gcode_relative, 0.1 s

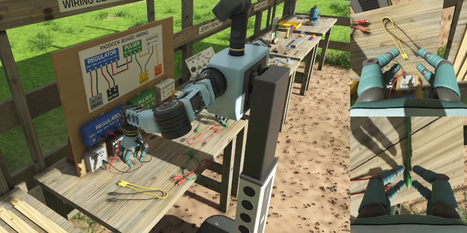R 274 -411 30, 1 0 -100, -44 -90 0, 16, tips 18 -16 131, 19 16 130, -19 15 130, -19 -15 131. L 296 401 236, 7 -1 -100, 17 99 0, 35, tips 19 26 131, 19 -26 131, -19 -26 131, -19 26 131. Base. Camera -411 1101 992, 50 -71 -49, -82 -57 -2

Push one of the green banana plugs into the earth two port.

T1 G91 G1 X0.0 Y-0.1 Z-3.4 A0.0 B0.0 C0.0 S3.0
T1 M100 (thumb) 0.0 1.0 -0.6
T1 M100 (index) 0.0 -1.2 -0.3
T1 M100 (middle) 0.0 -1.3 -0.5
T1 M100 (ring) 0.0 1.0 -0.8
T2 G91 G1 X0.3 Y0.0 Z-0.1 A0.0 B0.0 C0.0 S35.6
